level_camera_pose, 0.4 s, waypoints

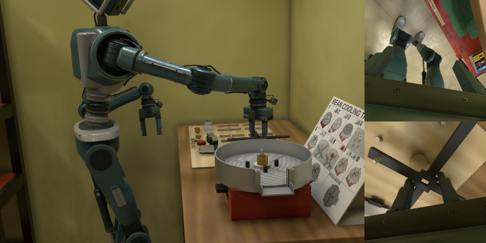R 281 466 1578, 0 100 -1, 72 -1 -70, 45. L -170 512 1877, 7 97 -23, 66 -22 -72, 110. Base. Camera 549, -1 24 97, 100 5 0
R570616644500600499572499430045 L457628719507597477566478428110 B500500500

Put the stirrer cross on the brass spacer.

R567599622500600499572500430033
